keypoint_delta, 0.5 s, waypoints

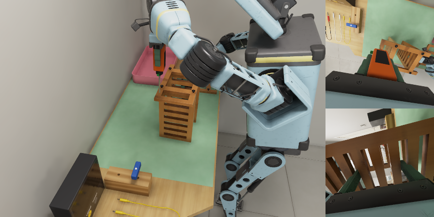R 107 822 1109, -26 0 -96, 0 100 0, 102. L -12 489 880, 0 100 -2, 21 2 98, 42. Base. Camera 992, 0 64 77, 100 0 0

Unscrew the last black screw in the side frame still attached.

R500500500500536499500464499 L450533396498500489502500508 B500500500
